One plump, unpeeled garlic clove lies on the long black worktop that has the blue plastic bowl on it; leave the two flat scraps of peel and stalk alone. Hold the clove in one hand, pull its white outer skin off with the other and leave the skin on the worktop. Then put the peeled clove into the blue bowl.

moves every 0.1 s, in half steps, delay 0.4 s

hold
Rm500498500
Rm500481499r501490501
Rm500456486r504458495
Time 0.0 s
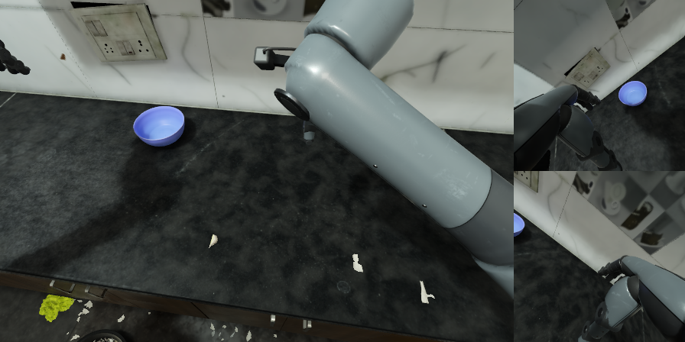C553 R525575341500600500514500599096t517487622i529606624m506607625r482607621e577566254 L392563342500600499486499401096t517513622i529394623m506393625r482393621e346569259

Ri500499500m500446464r505437468
Rm500460458r503450449
Rm500483470r501479455
hold
Rm500499494r500500493
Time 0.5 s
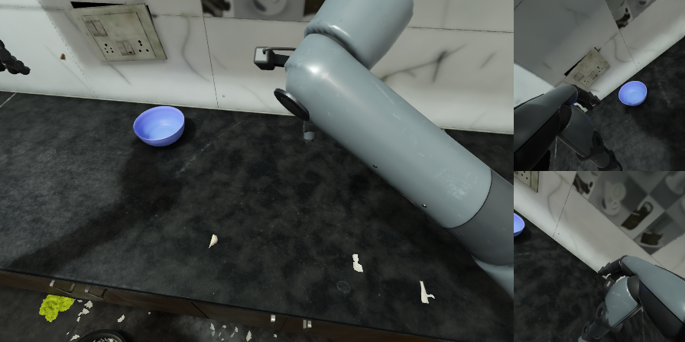C553 R525575341500600500514500599085t517487622i529606624m506572616r485576620e577566254 L392563342500600499486499401096t517513622i529394623m506393625r482393621e346569259

Rm500500496
Rr500500499 Lm500502500
Lm500519499r501511501
Lm500544486r504542495
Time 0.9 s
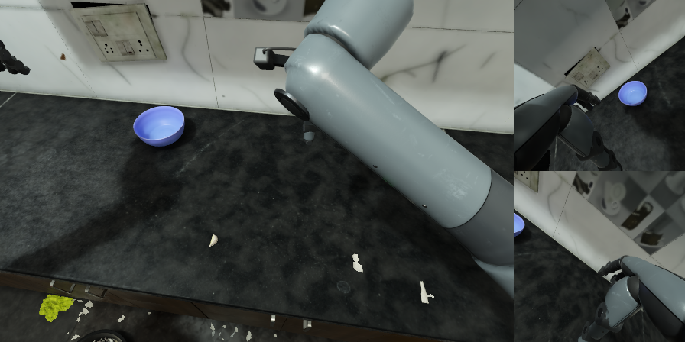C553 R525575341500600500514500599071t517487622i529605624m506544579r487540568e577566254 L392563342500600499486499401096t517513622i529394623m506393625r482393621e346569259

Li500501500m500554464r505562468
Lm500540458r503550450
Lm500517470r501522458
hold
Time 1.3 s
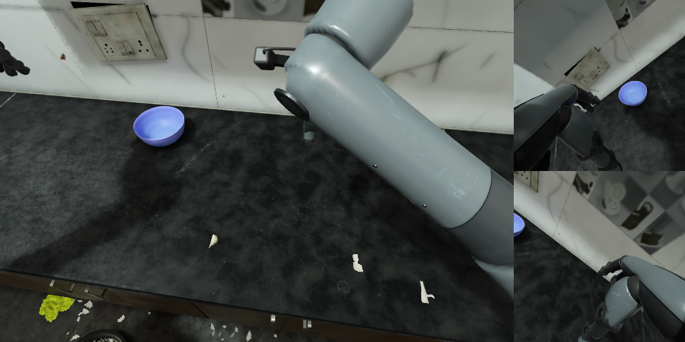C553 R525575341500600500514500599071t517487622i529605624m506544575r487540567e577565254 L392563342500600499486499401096t517513622i529394623m506407624r483401622e346569259

Lm500501494r500501493
Ri500499501 Li500501501m500500496r500499495
R492508493500494500500t500506502i499489502 L505508498500500496500t500494502i499511502
R478520486500486500500t500511502i498484500 L515522494499500490500t500489502i499516500
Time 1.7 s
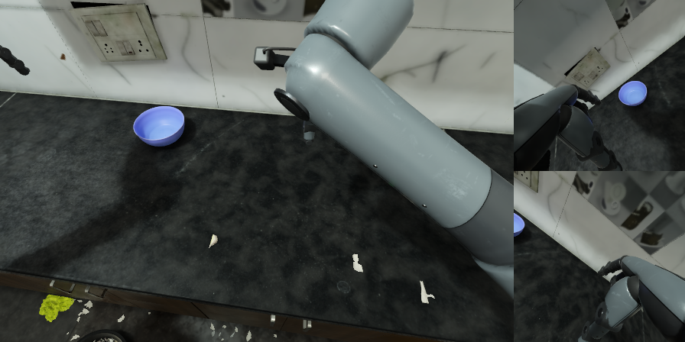C553 R525575341500600500514500599071t517487622i529605624m506544575r487540567e577565254 L392563342500600499486499401071t517513622i529395624m506456580r487460573e346569259

R467534477500478500500t500512501i499487498 L524536490496500482500t500488501i499513498
R456546468500470500500t500511499i499490492 L531546490498500476500t500489499i499510492
R451552465499466502500t500510494i499489486 L535552490497500473500t500490494i499511486
R451552465499464502500t500512486i499489487 L536554488497500473500t500488486i499511487
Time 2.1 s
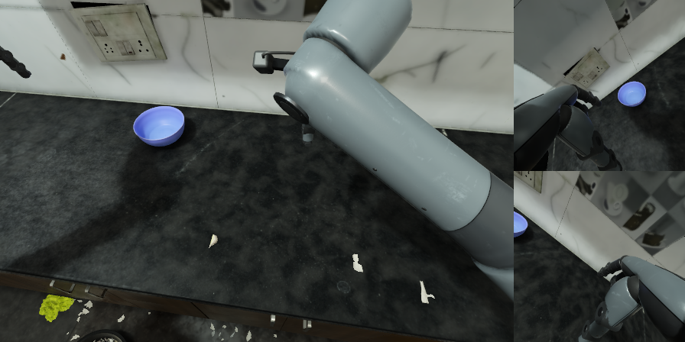C553 R524577340501600500510500599064t517490623i528597625m506544575r487540567e577566254 L393565341502600499486499401064t517510623i528403625m506456575r487460567e346570259

R452552466499464502500t500511485i499490492 L536556488497500473500t500489486i499509493
R451552468500466500500t500510490i499490498 L535556490497500473500t500490490i500503498
R451554468500466500500t500510496i499495500 L536556488495500472500t500497496i500502500
R453554469499464502500i500499500 L536556488495500472500t500497499
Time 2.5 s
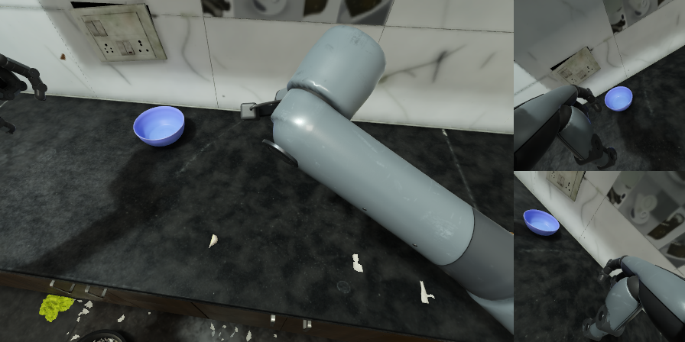C553 R514587333500600500487500599039t517507620i527579613m506544575r487540567e578570249 L400575339520598497486500401039t517493620i527421613m506456575r487459567e348579254

R455556470499464502500t500505498i499493497m500500498r500500498 L536556488497500473500t500498499i500502499
R455556470499466502500t500499500i500498500m500500499r500500499 L538554489497498473500t500493499i499507498m500500497r500500498
R458556472501466503500t500501501 L536556488497498473500t500499499i500502499m500500499r500501500
R459558475501466503500t500502500i500498500 L536556488497500473500t500500501i500498500m500500501r500500501
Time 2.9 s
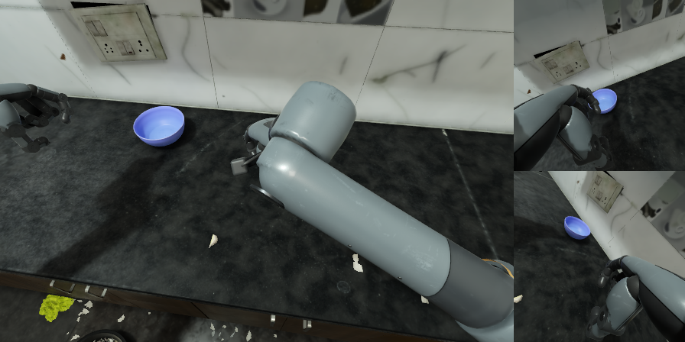C553 R503599326501600500462500592020t517520608i526569609m506544575r487540567e578575246 L409587336540591494486499401025t517483608i526426609m506456575r487459567e353590247

R459560475500466500500t501512497i499489495m500500498r500500498 L536556488498500471500t500502501i500496501r500500501
R463560477500466500500t500502499i500499499m500500501r500500501 L536556488497500473500m500500501
R463562479499464502500t500498501i501505502 L536558488497500473500
R465562480499464502500 L538558489497500473500
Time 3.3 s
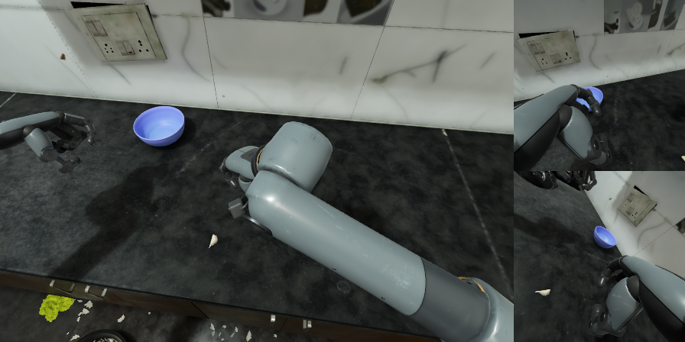C553 R494611320500600500438500579016t517523608i526567609m506544574r487540566e576580243 L418598334558581492486500401020t517479607i526430608m506456574r487460566e359600238

R467564481500466500500 L538558489497500473500
R468564484502466501500 L536558488497500473500
R473554487502472501500 L532548488497498477500
R483536490500480500500 L523532492497498485500
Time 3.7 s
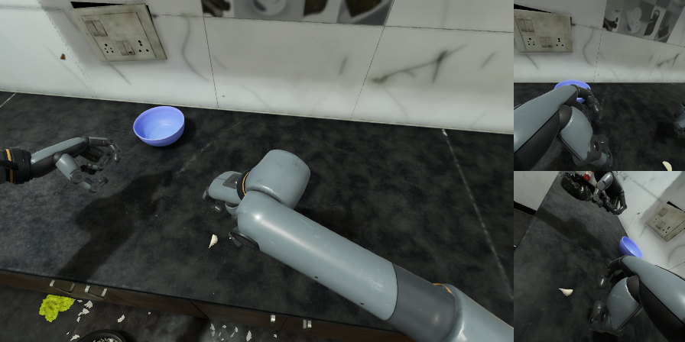C553 R485625315500600499420500560012t517526607i526566608m506544575r487540567e574584244 L427610331574567490486500401022t517480608i526427609m506456575r487460567e367607229

R492518493500490500500 L512516495498500492500
R497506498
hold
hold
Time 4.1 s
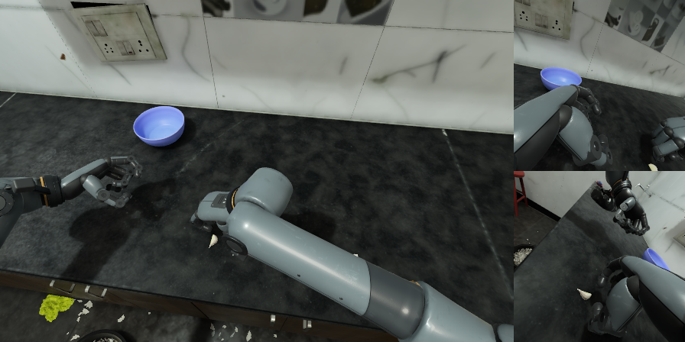C553 R479638312500600500408500540015t517525608i526567609m506544575r487540567e570587246 L434621329585552489487500401022t517480608i526427609m506456575r487460567e375611223

L500500500
R500500500
R497502501
R495504502
R493506501499502502500
R493506501
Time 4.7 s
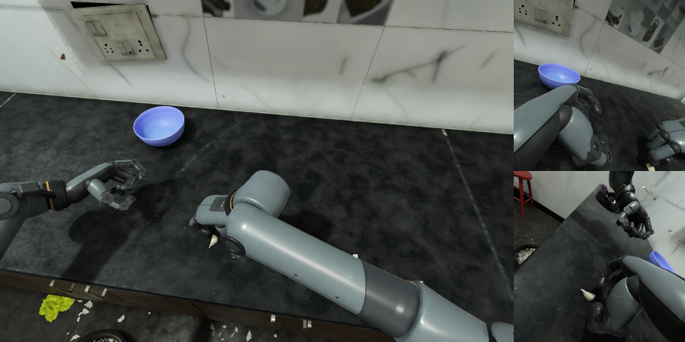C553 R478639312500600500407500537015t517525608i526567609m506544575r487540567e569587247 L435622329586550488487500401022t517480608i526427609m506456575r487460567e376612222

R493508501
R496508500
R498510499
R500510500
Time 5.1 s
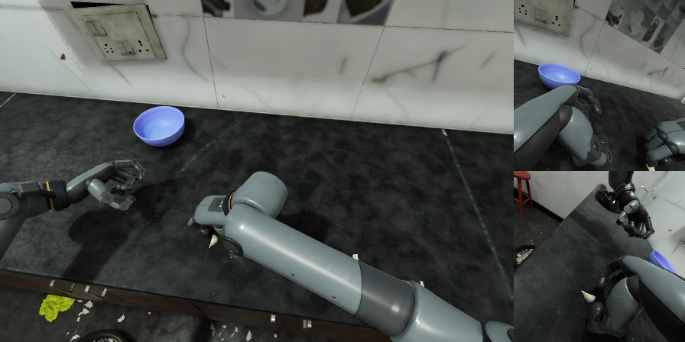C553 R477640312500600500408500538015t517525608i526567609m506544575r487540567e568588247 L435622329586550488487500401022t517480608i526427609m506456575r487460567e376612222

R500510500
R500510500
R500510500
R500512500
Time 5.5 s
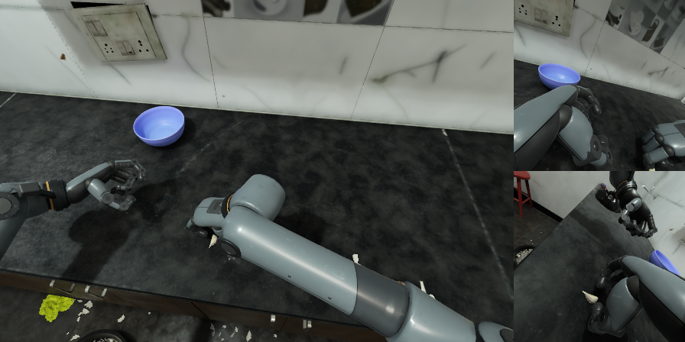C553 R476642312499600500408500538015t517525608i526567609m506544575r487540567e568589247 L435622329586550488487500401022t517480608i526427609m506456575r487460567e376612222

R501512498
R501508498
R500506500
hold
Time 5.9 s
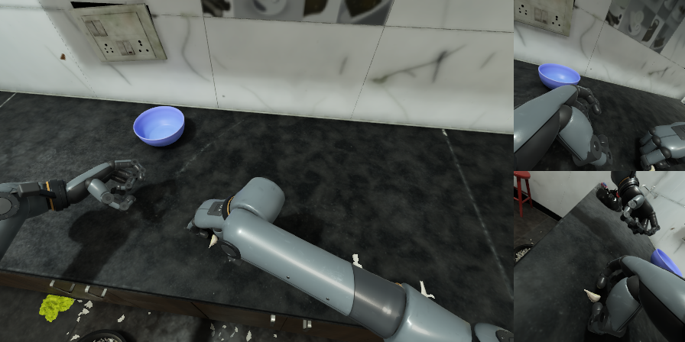C553 R476644312499600500407500538015t517525608i526567609m506544575r487540567e567590247 L435622329586550488487500401022t517480608i526427609m506456575r487460567e376612222

hold
hold
R499500502
R497502505
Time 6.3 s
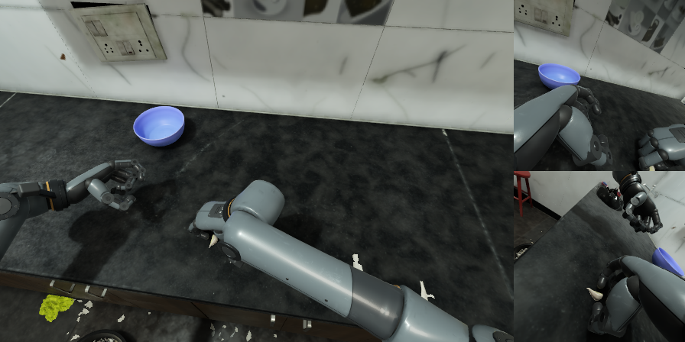C553 R476646312500600500408500538015t517525608i526567609m506544575r487540567e567590246 L435622329586550488487500401022t517480608i526427609m506456575r487460567e376612222

R495504504
R496504503
R500500500
hold
hold
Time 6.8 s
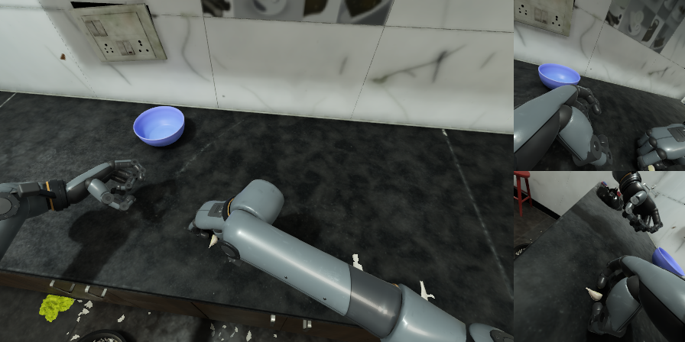C553 R476646313499600500408500538015t518525608i526567609m506544575r487540567e566591247 L435622329586550488487500401022t517480608i526427609m506456575r487460567e376612222

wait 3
Rt500503500i500497500
Rt500505500i500495500
Ri500495500
Ri500495500
Rt500502500i500495500
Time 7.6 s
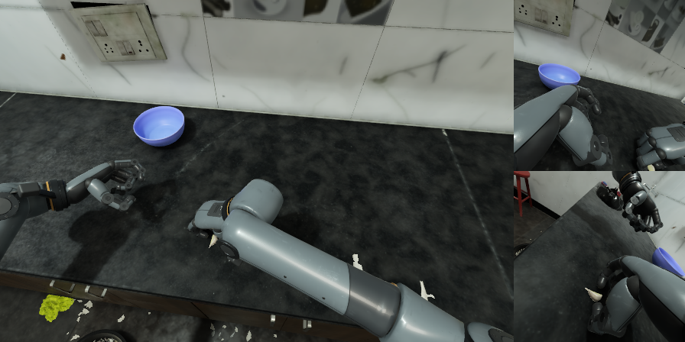C553 R476646313500600500408500538015t518525608i526567609m506544575r487540567e566591247 L435622329586550488487500401022t517480608i526427609m506456575r487460567e376612222

R500502500i500495500
Rt500502500i500495500
Rt500503500i500495500
R500504500t500504500i500495500
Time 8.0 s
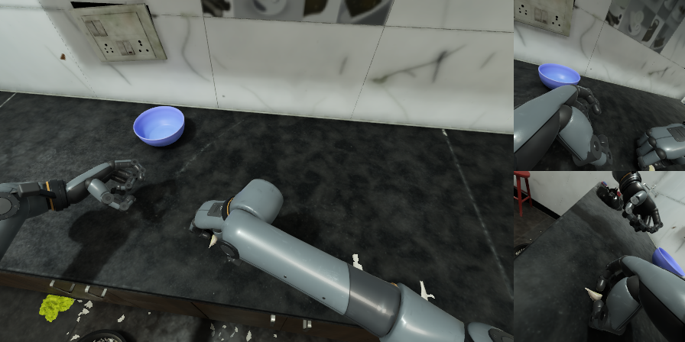C553 R476646313500600500408500538007t518530608i525561609m506544575r487540567e566591247 L435622329586550488487500401022t517480608i526427609m506456575r487460567e376612222

Rt500500499i500499500
R500502500t500502499i500498498m500500498r500500498
Rt500503499i500497498m500500497r500500497
Rt501505499i500496498m500500497r500500497
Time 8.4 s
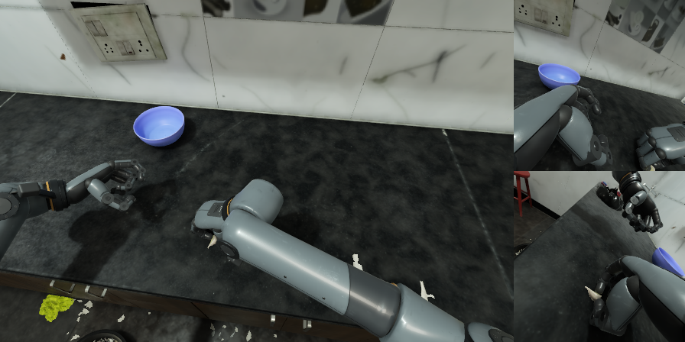C553 R476646313499600500408500538002t518532608i525555609m506544575r487540567e566591247 L435622329586550488487500401022t517480608i526427609m506456575r487460567e376612222

R500502500t501503500i500497499m500500497r500500497
Rm500500497r500500497
Ri500496498m500500497r500500497
Rt501503499m500500497
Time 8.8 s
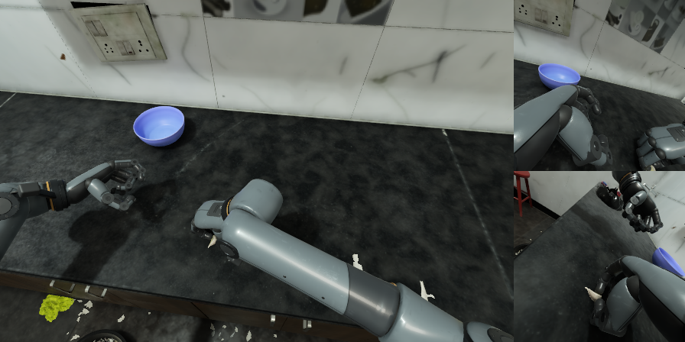C553 R476647313499600500408500538001t517532607i525555609m506544573r487540564e566591247 L435622329586550488487500401022t517480608i526427609m506456575r487460567e376612222

Rm500500497r500501498
Rm500500497
Rr500501498
hold
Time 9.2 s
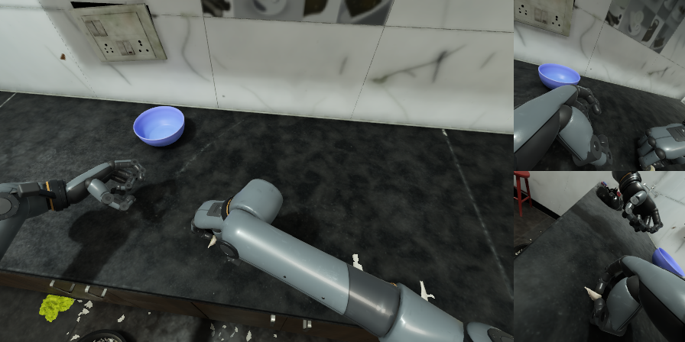C553 R476646313499600500408500538000t517533607i525555609m506544569r487540561e566591247 L435622329586550488487500401022t517480608i526427609m506456575r487460567e376612222

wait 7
R502494501
R502486501
R500480500t500502500r500501500
R498478499t500501500i500497498m500500501r500500501
